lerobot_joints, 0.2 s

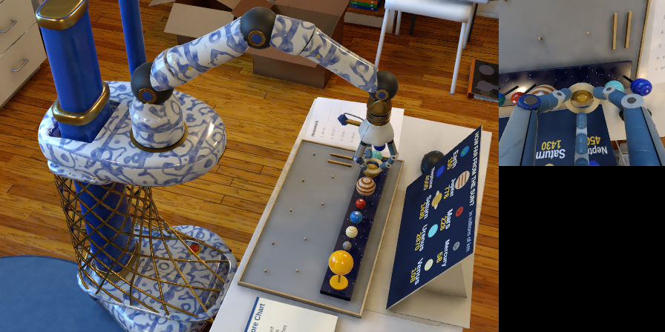R joints -9 49 -1 71 1 59 -45, 653 84 129, -1 1 -100, 60 80 0, 41, tips 0 -26 146, 25 13 146, -27 15 146. Torso joints 517. Camera 782 -1259 1378, -24 68 -69, 95 31 -3
{"j1.pos": -8.6, "j2.pos": 48.9, "j3.pos": -0.8, "j4.pos": 71.0, "j5.pos": 1.3, "j6.pos": 59.2, "j7.pos": -45.4, "grip.pos": 29, "thumb_x.pos": 0.0, "thumb_y.pos": -26.2, "thumb_z.pos": 145.7, "index_x.pos": 25.0, "index_y.pos": 13.3, "index_z.pos": 146.3, "middle_x.pos": -26.9, "middle_y.pos": 15.2, "middle_z.pos": 145.9, "t1.pos": 517.1}

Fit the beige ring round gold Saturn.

{"j1.pos": -8.6, "j2.pos": 49.2, "j3.pos": -0.8, "j4.pos": 71.5, "j5.pos": 1.3, "j6.pos": 58.4, "j7.pos": -45.4, "grip.pos": 18, "thumb_x.pos": 0.0, "thumb_y.pos": -21.0, "thumb_z.pos": 143.9, "index_x.pos": 15.0, "index_y.pos": 8.4, "index_z.pos": 142.4, "middle_x.pos": -19.5, "middle_y.pos": 11.5, "middle_z.pos": 143.5, "t1.pos": 517.1}
